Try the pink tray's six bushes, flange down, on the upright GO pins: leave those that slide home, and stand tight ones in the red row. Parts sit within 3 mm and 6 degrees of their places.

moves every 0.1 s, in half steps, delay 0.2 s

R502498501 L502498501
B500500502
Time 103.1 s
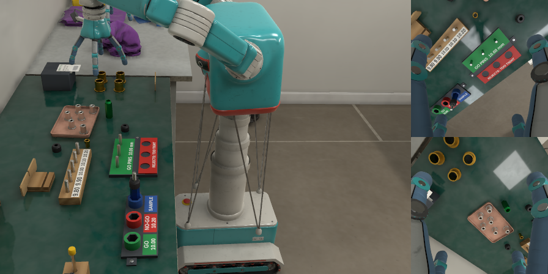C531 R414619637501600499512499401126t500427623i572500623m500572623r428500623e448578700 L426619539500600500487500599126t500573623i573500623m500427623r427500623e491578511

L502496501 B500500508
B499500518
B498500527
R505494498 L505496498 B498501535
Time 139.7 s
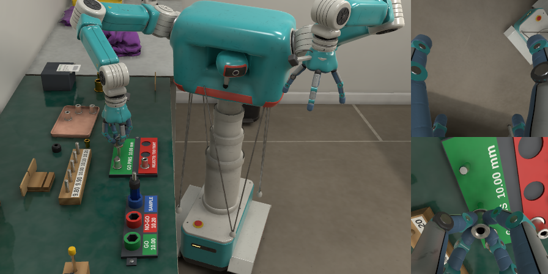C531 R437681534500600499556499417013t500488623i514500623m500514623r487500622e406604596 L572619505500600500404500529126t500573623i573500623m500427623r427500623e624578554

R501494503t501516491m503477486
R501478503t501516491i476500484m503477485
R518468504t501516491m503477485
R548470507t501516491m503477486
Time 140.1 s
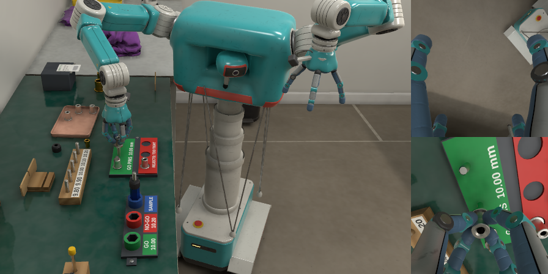C531 R437680534500600500556500417013t500488623i514500623m500514623r487500622e406604596 L572619505500600501404500529126t500573623i573500623m500427623r427500623e624578554

R569486508t501516491i476500485m503477486e527486480
R575500509t501516491m503477486e534488474
R568518510t501516491m503477486
R552540507t501516491m503477486
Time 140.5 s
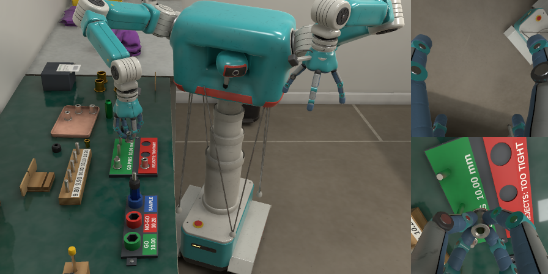C531 R450677536500600500556500417013t500488623i514500623m500514623r487500622e411600593 L572619505500600500404500529126t500573623i573500623m500427623r427500623e624578554

R531548504t501516491m503477486
R514542502t501516491m503477486
R504526502t501516491m503477486
Rt501516491m503477486
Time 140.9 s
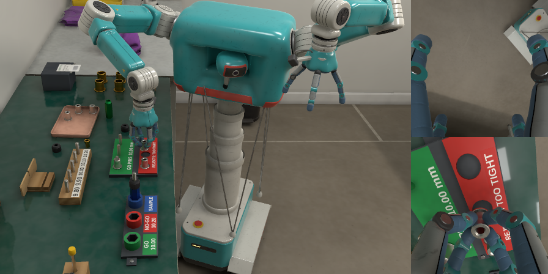C531 R457686537500600500556500417013t500488623i514500623m500514623r487500622e414605588 L572619505500600500404500529126t500573623i573500623m500427623r427500623e624578554

Rt501516491m503477486
Rt501516491m503477486
Rt501516491m503477486
R502498501t501516491m503477486
R502500501t501516491m503477486
R502504501t501516491m504477486
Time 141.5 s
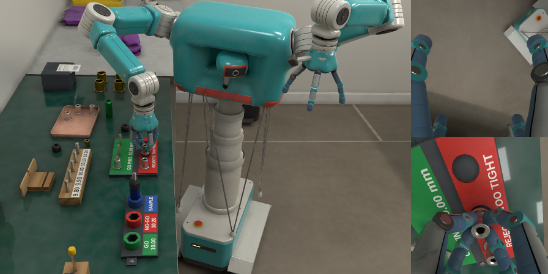C531 R457688537501600500556500417013t500488623i514500623m500514623r487500622e415606588 L572619505500600500404500529126t500573623i573500623m500427623r427500623e624578554

R499508502t501516491m504477486
R499508502t501516491m504477486
Rt501516491m504477486
Rt501516491m504477486
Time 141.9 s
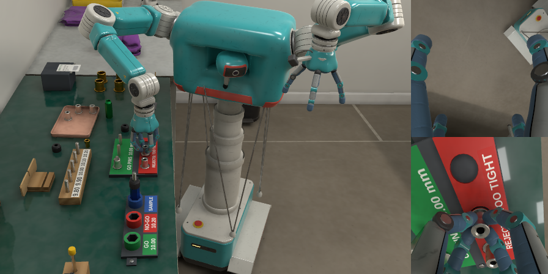C531 R458690537501600500556500417013t500488623i514500623m500514623r487500622e415607588 L572619505500600500404500529126t500573623i573500623m500427623r427500623e624578554

Rt501516491m504477486
Rt501516491m504477486
Rt500509496i487500493m502488494r511500494
Rt500499500i499500500m500499500r501500500
Rt500499500i501500500m500501500r499500500
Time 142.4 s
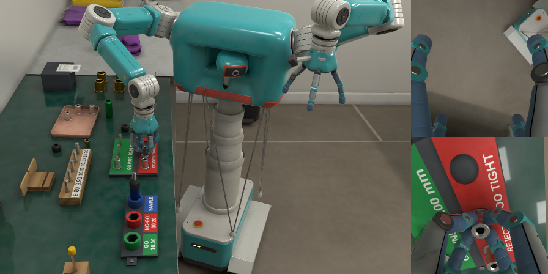C531 R458690536501600500556500417014t500487623i514500623m500514623r487500622e415607588 L572619505500600500404500529126t500573623i573500623m500427623r427500623e624578554

Rt500497500i502500500m500502500r498500500
Rt500497499i503500499m500503499r497500499
Rt500493500i506500500m500506500r494500500
R501482503t500494500i506500500
R501456503i503500500m500503500
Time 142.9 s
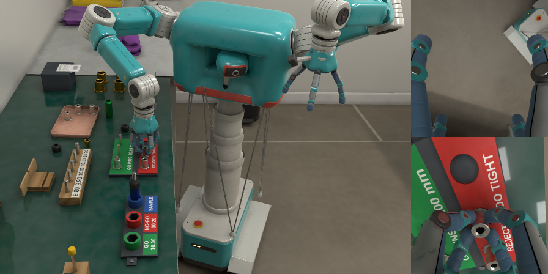C531 R458690536501600500556500417021t500483623i517500623m500518623r484500622e415607588 L572619505500600500404500529126t500573623i573500623m500427623r427500623e624578554

R493430510i501500500m500501500r498500500e491460518
R477416525e480448533
R455424543r499500500
R435448562
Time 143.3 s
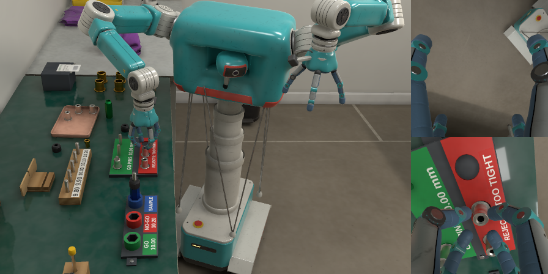C531 R456680538500600500556500417030t500478623i522500623m500522623r479500623e412599592 L572619505500600500404500529126t500573623i573500623m500427623r427500623e624578554

R423472574
R420486579
R418494579e444490591
R418498579
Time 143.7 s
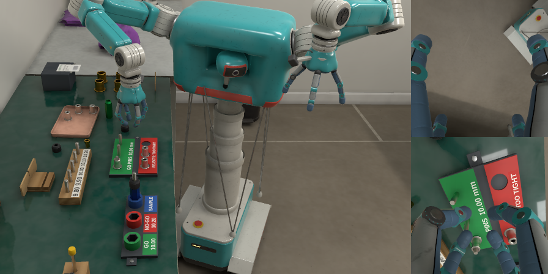C531 R442671551501600499556499417030t500478623i522500623m500522623r478500623e398595609 L572619505500600501404500529126t500573623i573500623m500427623r427500623e624578554

R418498579
R418500579
R419498577
R419498577
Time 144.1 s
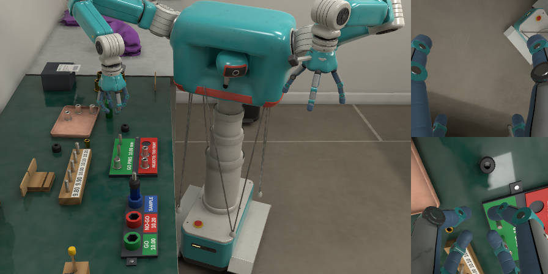C531 R424670568500600499556499417030t500478623i522500623m500522623r478500623e388595631 L572619505500600501404500529126t500573623i573500623m500427623r427500623e624578554

R419498577
R418498579
R419500577
R419506577
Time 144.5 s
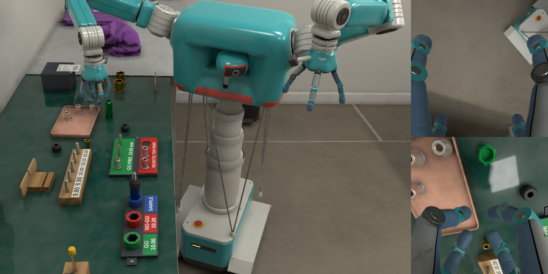C531 R407670584500600499556499417030t500478623i522500623m500522623r478500623e385599655 L572619505500600501404500529126t500573623i573500623m500427623r427500623e624578554

R431514567
R450524549
R468522529
hold
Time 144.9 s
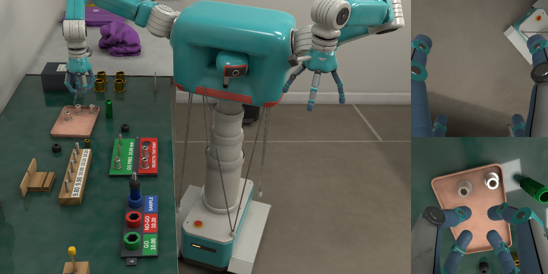C531 R391673600500600499556499417030t500478623i522500623m500522623r478500623e387602671 L572619505500600500404500529126t500573623i573500623m500427623r427500623e624578554

R498500504
hold
hold
hold
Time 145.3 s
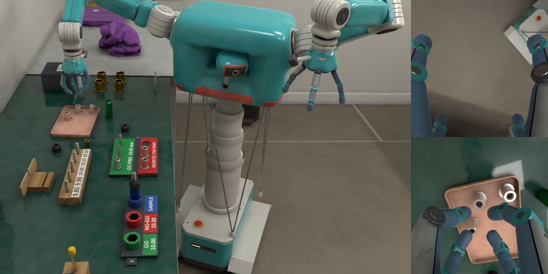C531 R388675602500600500556500417030t500478623i522500623m500522623r478500623e387602672 L572619505500600500404500529126t500573623i573500623m500427623r427500623e624578554

hold
R503498499
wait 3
R497520501
R496542500
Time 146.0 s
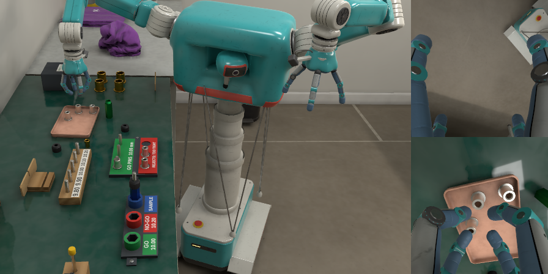C531 R388675602500600500556500417030t500478623i522500623m500522623r478500623e387602672 L572619505500600500404500529126t500573623i573500623m500427623r427500623e624578554

R496556498
R498558499
R499546502
R501530503500500500500
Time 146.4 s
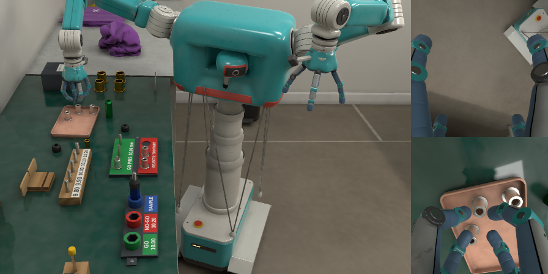C531 R388685602500600500556500417030t500478623i522500623m500522623r478500623e385603668 L572619505500600500404500529126t500573623i573500623m500427623r427500623e624578554

R502514501
R500506500t500504500i496500500m500496500r504500500
R500502500t500505500
Rt500505500i495500500m500495500r505500500
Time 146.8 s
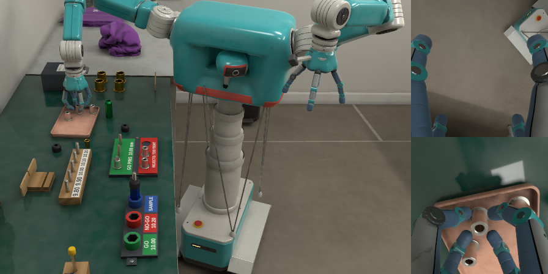C531 R388691602500600500556500417030t500478623i521500623m500522623r478500623e385603665 L572619505500600500404500529126t500573623i573500623m500427623r427500623e624578554

Rt500505500i495500500m500495500r505500500
Rt500505500i495500500m500495500r505500500
Rt500505500i495500500m500495500r505500500
Rt500501500i499500500m500499500r501500500
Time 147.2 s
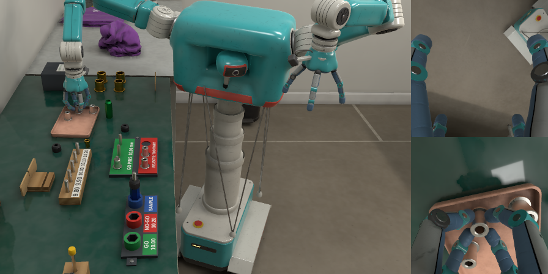C531 R388692602500600500556500417018t500485623i516500623m500516623r484500623e385603665 L572619505500600500404500529126t500573623i573500623m500427623r427500623e624578554

Rt500507496i490500495m500490495r510500495
Rt500513492i481500489m500481489r518500489
R499496502t500518489i476500484m500475484r524500484
R499484502t500516490m500476485r522500486
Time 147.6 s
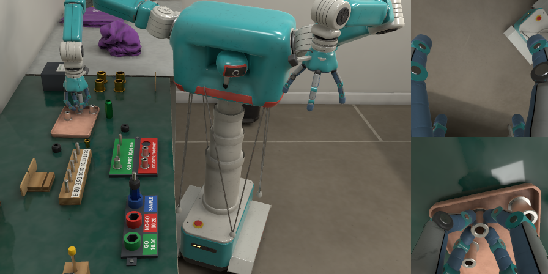C531 R388692602500600500556500417015t500486623i515500623m500515623r486500623e385603665 L572619505500600500404500529126t500573623i573500623m500427623r427500623e624578554

R500470500
R502460501i478500486
R501456503
R501470503
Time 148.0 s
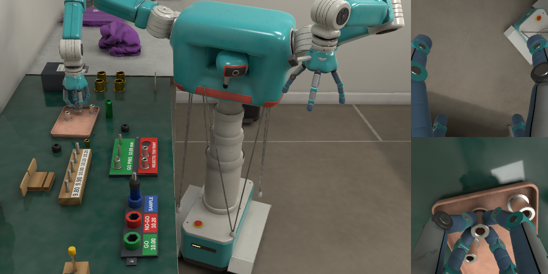C531 R387688602500600500556500417013t500487623i514500622m500514623r487500622e385603668 L572619505500600500404500529126t500573623i573500623m500427623r427500623e624578554

hold
hold
hold
R504470495
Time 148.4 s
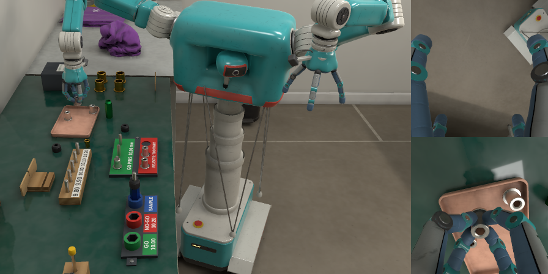C531 R388683602500600500556500417013t500487623i514500622m500514623r487500622e386602669 L572619505500600500404500529126t500573623i573500623m500427623r427500623e624578554

R513444486
R531438464
R546448440
R556466425e493482417
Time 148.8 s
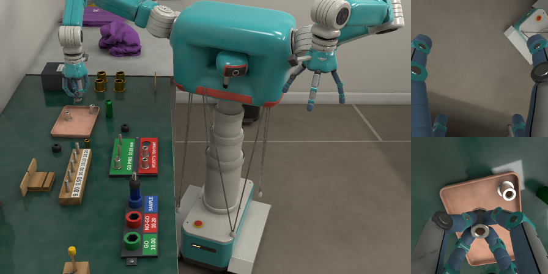C531 R391675598500600500556500417013t500487623i514500622m500514623r487500622e386601667 L572619505500600500404500529126t500573623i573500623m500427623r427500623e624578554

R560482420e498476406
R561488418
R563496419
R561498418
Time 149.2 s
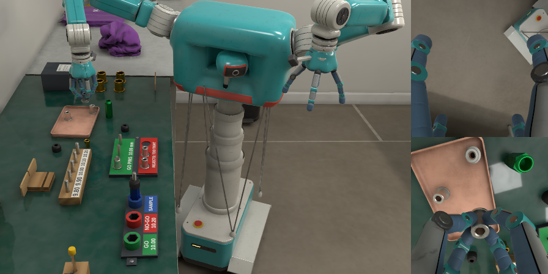C531 R403670581500600500556500417013t500487623i514500622m500514623r487500622e385597648 L572619505500600500404500529126t500573623i573500623m500427623r427500623e624578554

R561498418
R563496419
R563496419
R561496418e540498411
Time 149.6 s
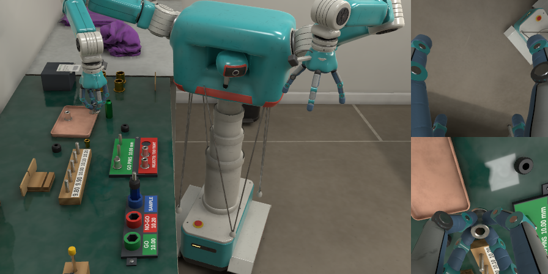C531 R416670562500600500556500417013t500487623i514500622m500514623r487500622e389596626 L572619505500600500404500529126t500573623i573500623m500427623r427500623e624578554

R561496418e547496414
R560494420
R558496425
R549498439
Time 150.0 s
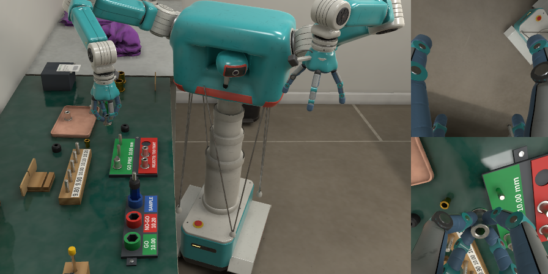C531 R430670544500600500556500417013t500487623i514500622m500514623r487500622e399596607 L572619505500600500404500529126t500573623i573500623m500427623r427500623e624578554

R536496457
R519496478
hold
hold
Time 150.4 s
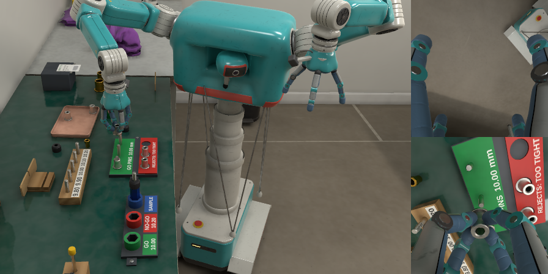C531 R438670534500600500556500417013t500487623i514500622m500514623r487500622e407598597 L572619505500600500404500529126t500573623i573500623m500427623r427500623e624578554

hold
R499496502
hold
R496496503
hold
R499496502
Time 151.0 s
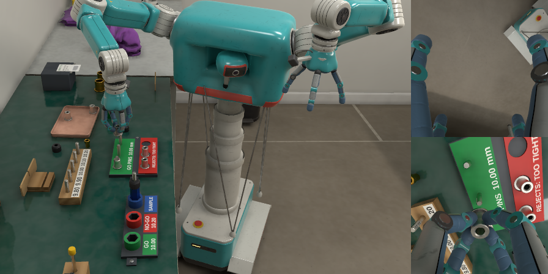C531 R437670534500600500556500417013t500487623i514500622m500514623r487500622e406598598 L572619505500600500404500529126t500573623i573500623m500427623r427500623e624578554

hold
hold
R501516503t500515491i478501486m500476484r521501487
R501534503
R501542503
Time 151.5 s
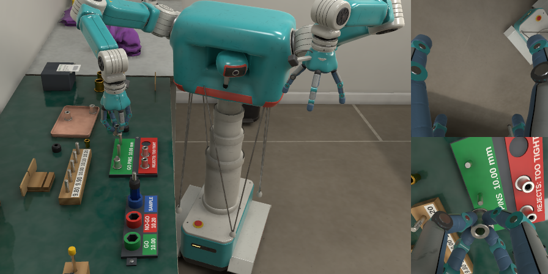C531 R437671534500600500556500417013t500487623i514500622m500514623r487500622e406599597 L572619505500600500404500529126t500573623i573500623m500427623r427500623e624578554

R502536501e504512491
R502526501
R501516503
R499512502
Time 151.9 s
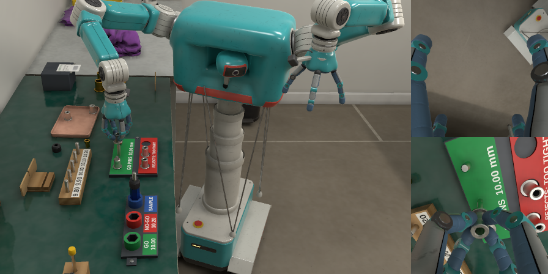C531 R437679534500600500556500417013t500487623i514500622m500514622r487500622e407602596 L572619505500600500404500529126t500573623i573500623m500427623r427500623e624578554

R499508502
hold
hold
hold
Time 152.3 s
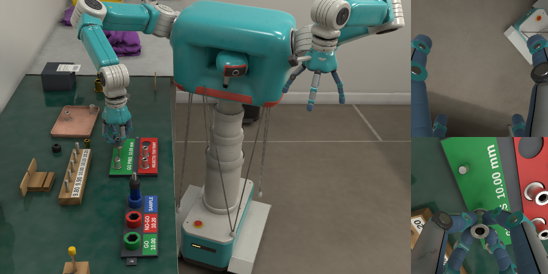C531 R437682534500600500556500417013t500487623i514500622m500514622r487500622e407604595 L572619505500600500404500529126t500573623i573500623m500427623r427500623e624578554

R499508502
R499520502
R499528502
R499528502
